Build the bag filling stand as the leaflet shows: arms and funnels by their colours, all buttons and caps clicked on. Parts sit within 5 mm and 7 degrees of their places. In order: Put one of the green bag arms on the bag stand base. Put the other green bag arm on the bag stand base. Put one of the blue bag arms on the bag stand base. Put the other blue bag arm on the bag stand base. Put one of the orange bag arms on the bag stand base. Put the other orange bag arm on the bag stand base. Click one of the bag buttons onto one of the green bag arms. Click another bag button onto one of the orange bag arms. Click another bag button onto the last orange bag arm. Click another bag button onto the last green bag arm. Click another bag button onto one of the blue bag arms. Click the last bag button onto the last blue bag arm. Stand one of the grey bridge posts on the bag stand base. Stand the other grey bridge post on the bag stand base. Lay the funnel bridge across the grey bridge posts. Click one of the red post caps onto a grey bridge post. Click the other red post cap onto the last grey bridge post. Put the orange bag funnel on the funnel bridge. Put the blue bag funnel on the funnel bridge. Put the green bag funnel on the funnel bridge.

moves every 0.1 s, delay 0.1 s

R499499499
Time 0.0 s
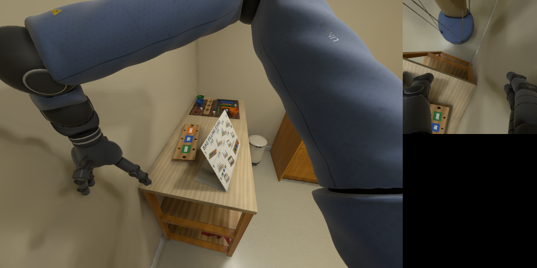C536 R433589316500600500400500490152t500408677i515590678m485590678e530473355 E494536

R499498499
R499494499e501496501
R499488499e500490501
R499483498e500484501
R499479498e501481501
R499475499e502479500
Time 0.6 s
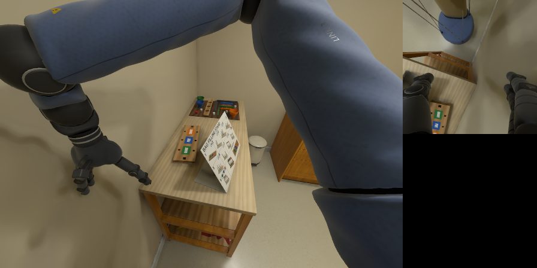C536 R433589316499600500400500491152t500408677i515590678m485590678e530473354 E494536

R499474499e502479500
R500476499e501480501
R499477499e501479501
R499478498e501480501
R499479498e500481501
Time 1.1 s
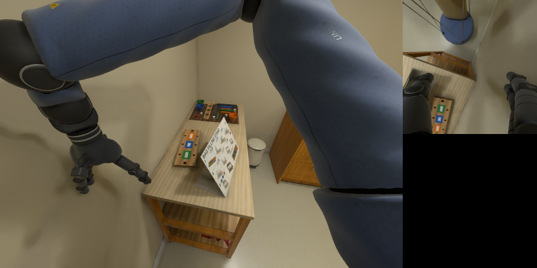C536 R433587316499600500400499491152t500408677i515590678m485590678e531471354 E494536

R499479498e500481501
R499478499e501480501
R499479499e501480501
R499479499e501481501
R499479498e500482501
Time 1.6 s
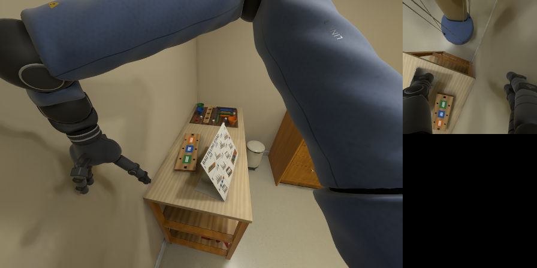C536 R433587316499600500400499491152t500408677i515590678m485590678e531472354 E494536

R499479498e501481501
R499479498e501481501
R499480499e500482502
R499479499e501481502
R499478499e501480501
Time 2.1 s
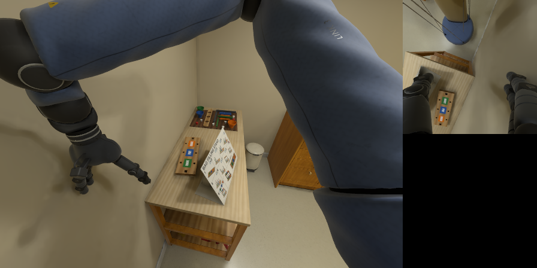C536 R433587316500600500400500491152t500408677i515590678m485590678e531472354 E494536

R499478498e501480501
R499478498e501480501
R499480498e500481502
R499484499e499483503
R499490499e499489503
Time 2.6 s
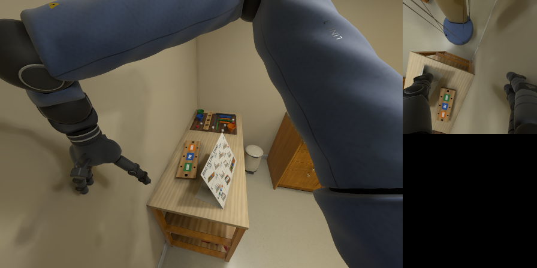C536 R433587316499600500400499491152t500408677i515590678m485590678e531472354 E494536

R499495499
hold
hold
hold
hold
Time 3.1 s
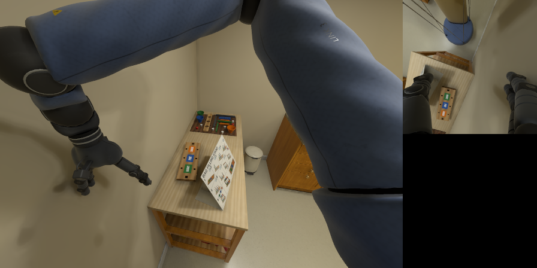C536 R433589316499600500400499491152t500408677i515590678m485590678e530473354 E494536

R499499498
B499497500
B498490500
B497482501
B496475502
B495468502
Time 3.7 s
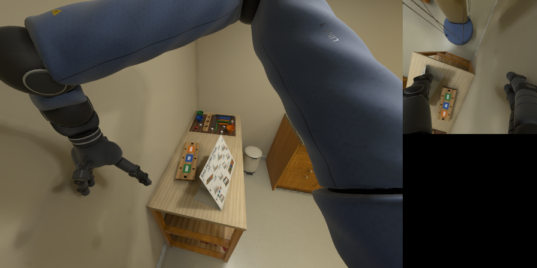C536 R433589316500600500400500491152t500408677i515590678m485590678e532473354 E494536

B494462501
B493456501
B492451502
B491446503
B491443503
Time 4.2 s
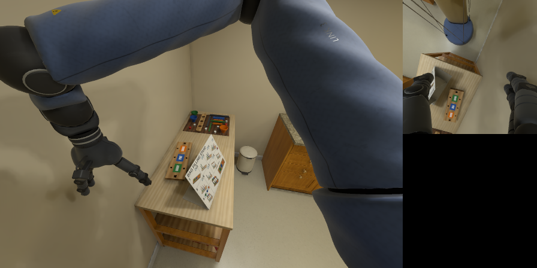C536 R433589316500600500400500491152t500408677i515590678m485590678e531473354 E494536

B490441502
B490439502
B490439503
B490439503
B490441502
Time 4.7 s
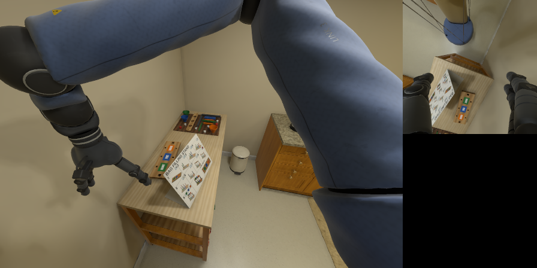C536 R433589316499600500400499491152t500408677i515590678m485590678e530473354 E494536

B491443502
B492446502
B492451502
B493456502
B494463502
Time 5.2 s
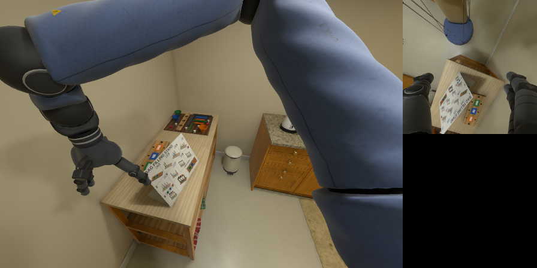C536 R432589316499600500400499491152t500408677i515590678m485590678e529473354 E494536

B495469501
B496476501
B497484501
B498491500
B500496501
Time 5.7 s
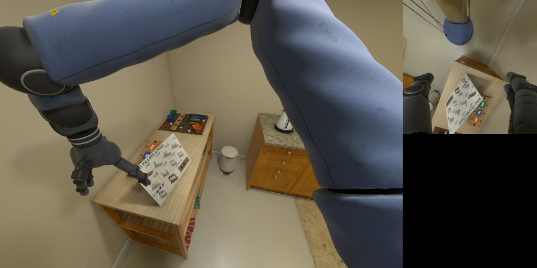C536 R432589316499600500400499490152t500408677i515590678m485590678e528473354 E494536

B502497503
B504493506
B507488509
B509485513
B511481516
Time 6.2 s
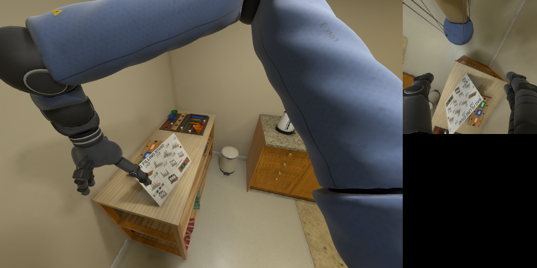C536 R433589316500600500400500491152t500408677i515590678m485590678e532473355 E494536

B513477519
B515473522
B517469525
B520466527
B522463530
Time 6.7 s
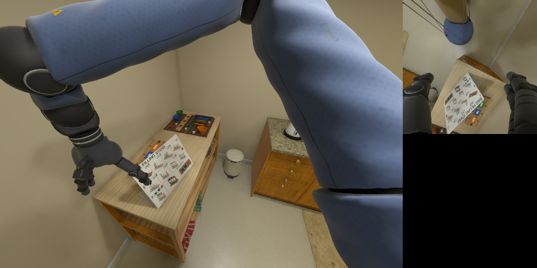C536 R433589316500600500400500490152t500408677i515590678m485590678e531473356 E494536

B524459533
B525456535
B527454537
B529451540
B530448542
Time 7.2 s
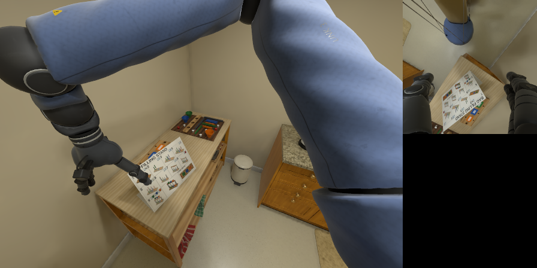C536 R433589316500600500400500491152t500408677i515590678m485590678e530473355 E494536

B532446544
B533445545
B535442547
B535441548
B536440550
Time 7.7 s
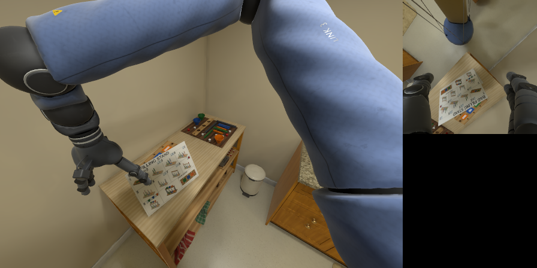C536 R433589316500600500400500491152t500408677i515590678m485590678e530473355 E494536

B537439550
B538437551
B538436552
B538437552
B538437551
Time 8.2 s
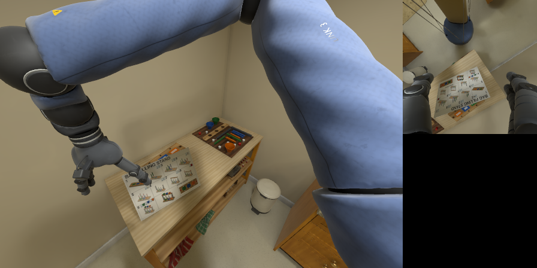C536 R433589316500600500400500491152t500408677i515590678m485590678e531473358 E494536

B538437551
B538436552
B538437552
B537439550
B536440549
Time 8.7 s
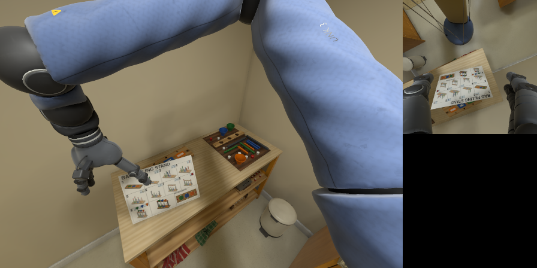C536 R433589316500600500400500490152t500408677i515590678m485590678e530473355 E494536

B535441548
B535442547
B534444546
B532446544
B530448542
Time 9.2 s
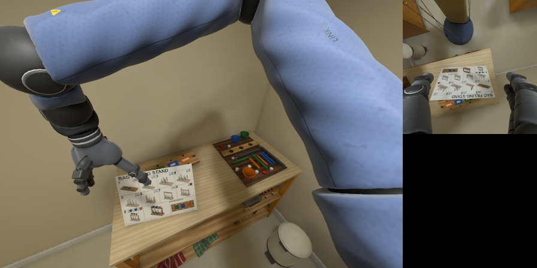C536 R433589316500600500400500490152t500408677i515590678m485590678e530473354 E494536

B529451540
B528453538
B525456535
B524459533
B522463530
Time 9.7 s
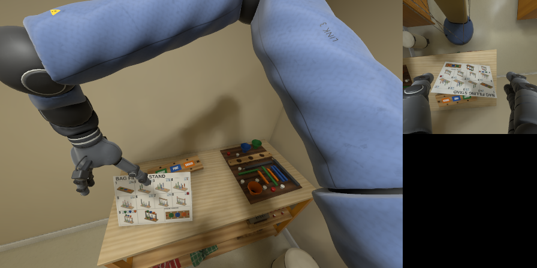C536 R432589316500600500400500490152t500408677i515590678m485590678e530473354 E494536

B520466528
B517469525
B515473522
B514476519
B512480516
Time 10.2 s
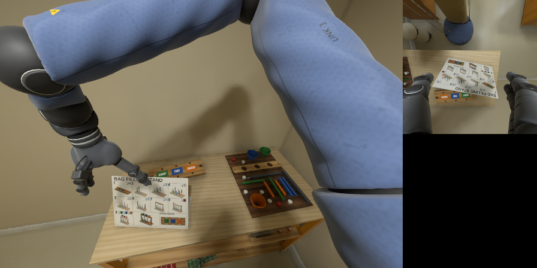C536 R432589316499600500400500490152t500408677i515590678m485590678e530473355 E494536

B509484513
B506488510
B504492506
B502496503
hold
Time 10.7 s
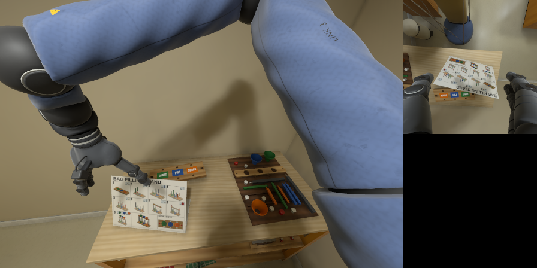C536 R432589316499600500400499490152t500408677i515590678m485590678e529473354 E494536

hold
hold
hold
hold
hold
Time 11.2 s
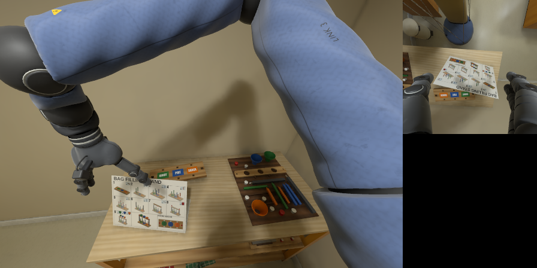C536 R433589316500600500400500491152t500408677i515590678m485590678e531473355 E494536

hold
hold
hold
hold
R498499497
hold
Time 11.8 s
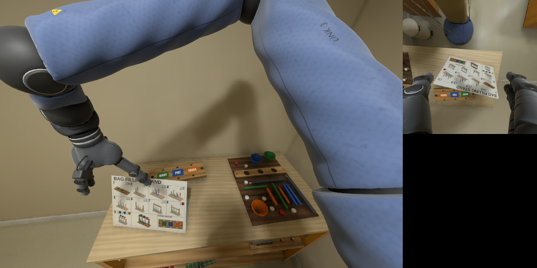C536 R433589316500600500400500491152t500408677i515590678m485590678e530473354 E494536

hold
hold
R509502502
R522506507500501500500
R537511513500502500500
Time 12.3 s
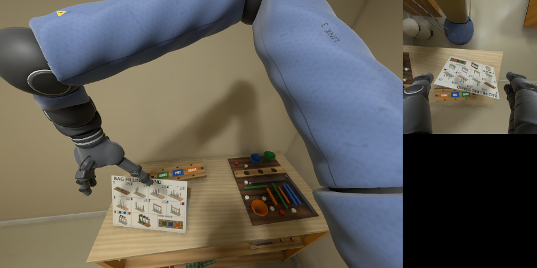C536 R437590317500600500400500491152t500408677i515590678m485590678e535474356 E494536

R549515517500504500500e548511514
R556517519500505500500e556512513
R557517519500507500500e558514511
R556518519500507499500e559516509
R555518519500507499500e559517506
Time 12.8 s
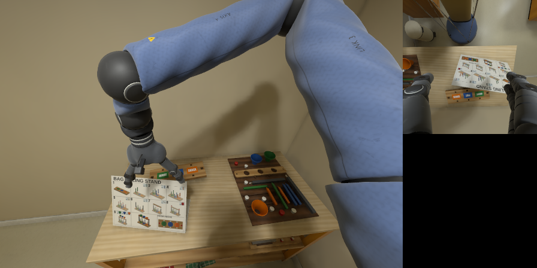C536 R462599326499600500400499500152t500408677i515590678m485590678e557479361 E494536

R555518519500507499500e560518503
R556518520500508499500e562519500
R556518519500508499500e563520497
R556518520501507499500e564521493
R555517520501507499500e562520489
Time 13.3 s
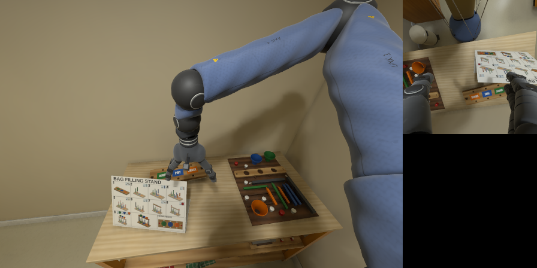C536 R496610339499600500401499515152t500408677i515590678m485590678e596490361 E494536

R556518519500507499500e559505479
R555517519500507499500e558502475
R554517519501507499500e558513476
R555518520501508499500e560523476
R557518521501508499500e559526474
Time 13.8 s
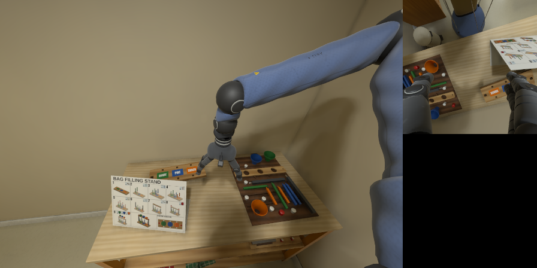C536 R523619349499600500404499526152t500408677i515590678m485590678e621494352 E494536

R556517521500507499500e555526472
R555517520500507499500e554525469
R555518520501508499500e550527467
R555518520501508499500e546527466
R556518520501507499500e543527465
